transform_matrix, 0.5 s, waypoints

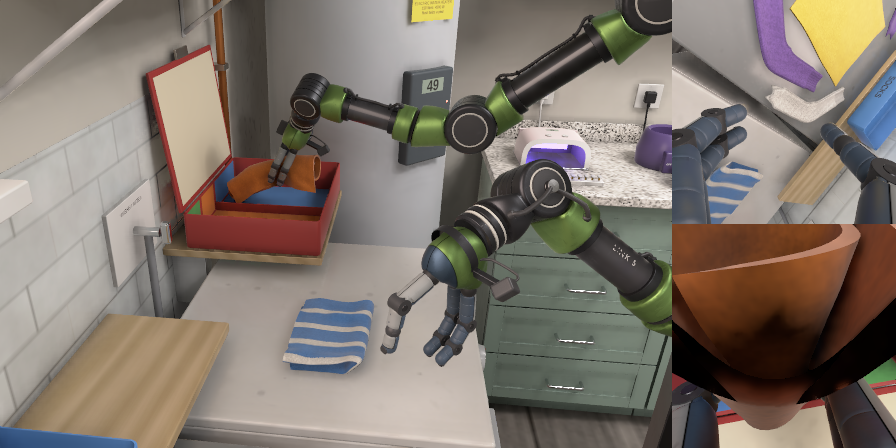R 793 -372 134, 41 10 -91, -1 99 11, 14, tips 0 -29 145, 12 0 147, -12 4 147. L 463 323 194, 36 31 -88, 68 56 47, 69, tips 0 43 145, 12 -42 147, -12 -43 147. Base. Camera 488 916 628, 11 -90 -42, -99 -13 1
right matrix: -0.913 -0.013 0.408 0.793 0.031 0.994 0.102 -0.372 -0.407 0.105 -0.908 0.134; gripper: 0.014; thumb: 0.000 -0.029 0.145; index: 0.012 0.000 0.147; middle: -0.012 0.004 0.147
left matrix: -0.641 0.677 0.361 0.463 0.767 0.564 0.306 0.323 0.004 0.473 -0.881 0.194; gripper: 0.069; thumb: 0.000 0.043 0.145; index: 0.012 -0.042 0.147; middle: -0.012 -0.043 0.147
base: 0.000 0.000 0.000

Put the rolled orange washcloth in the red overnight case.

right matrix: -0.913 -0.014 0.408 0.792 0.030 0.994 0.101 -0.348 -0.407 0.105 -0.908 0.120; gripper: 0.000; thumb: 0.000 -0.023 0.144; index: 0.012 -0.006 0.144; middle: -0.012 -0.003 0.144
left matrix: -0.641 0.677 0.361 0.463 0.767 0.564 0.305 0.323 0.003 0.472 -0.882 0.194; index: 0.012 -0.043 0.147
